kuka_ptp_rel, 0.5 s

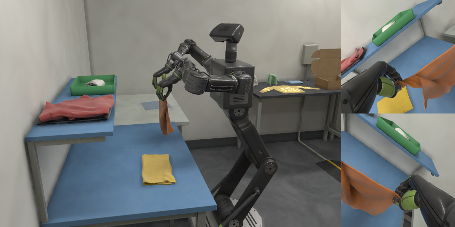R joints 141 61 -127 136 72 -62 78, 414 -198 1132, 8 9 -99, 100 4 8, 1, tips 16 39 125, 21 56 126, 4 54 125, -12 49 122, -27 51 109. L joints 100 33 -82 129 63 -93 92, 416 47 1136, 9 -8 -99, -99 6 -10, 0, tips 14 -43 122, 21 -57 124, 4 -58 124, -13 -55 122, -28 -56 109. Torso joints 478. Base. Camera 624 1635 1574, -14 -94 -31, -99 16 -1

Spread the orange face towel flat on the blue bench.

R: PTP_REL {A1 -2.61, A2 -3.79, A3 4.73, A4 -2.21, A5 0.36, A6 -4.82, A7 6.26}
R: GRIP(0.0)
L: PTP_REL {A1 -2.02, A2 2.15, A3 0.15, A4 1.68, A5 -3.44, A6 1.39, A7 4.49}
